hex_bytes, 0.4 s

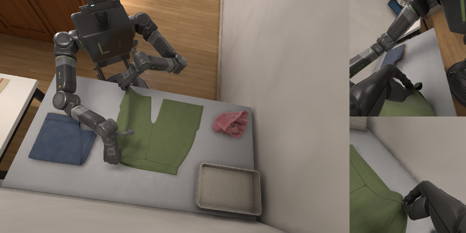R -186 952 129, 0 100 0, 12 0 -99, 0, tips 19 39 123, 22 52 126, 6 48 125, -13 47 121, -28 49 109. L -179 885 535, 0 100 0, 93 0 37, 0, tips 14 -38 125, 22 -50 126, 9 -53 126, -13 -47 122, -28 -49 109. Base. Camera 1039, 11 92 37, 99 -12 0

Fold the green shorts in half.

87481C768800800800FFF80080080080080080080080080080080080080080080073195969A800800800FFF800800800800800800800800800800800800800800800800800800
